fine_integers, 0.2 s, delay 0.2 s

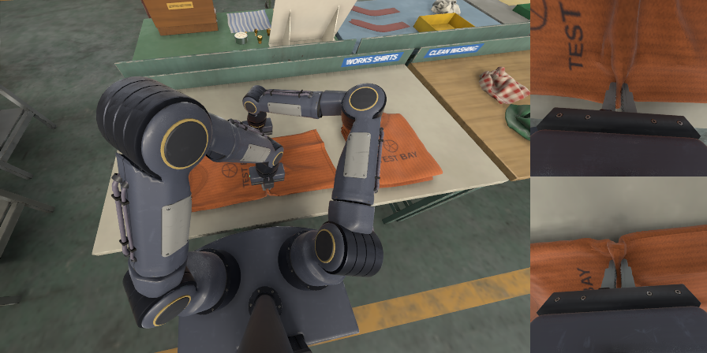R 537 -71 39, 0 0 -100, 0 -100 0, 7. L 332 -70 39, 0 0 -100, -1 -100 0, 8. Base. Camera 37 -13 671, 47 -8 -88, -18 -98 0
53660,-7089,3894,-31385,-47,18,740,33173,-7039,3936,-31402,100,16,843,0,0,0

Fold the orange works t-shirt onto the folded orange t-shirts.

53645,-7050,7543,-31383,-47,28,573,33176,-7103,7525,-31400,96,20,416,-1,-1,0
